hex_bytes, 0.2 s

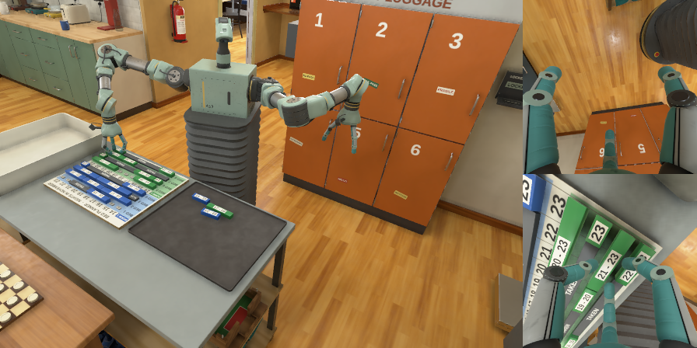R -673 849 1397, -2 100 -2, 51 3 86, 41, tips 0 -28 147, 26 14 147, -25 14 147. L 386 647 1227, 0 100 0, -98 0 21, 142, tips 0 82 147, 71 -41 147, -71 -41 147. Base. Camera 904, 3 56 83, 100 -6 0

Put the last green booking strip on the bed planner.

6E67DD7A7800800800BB1800800800800800800800800800800800800800800800000800800800800800800800800800800800800
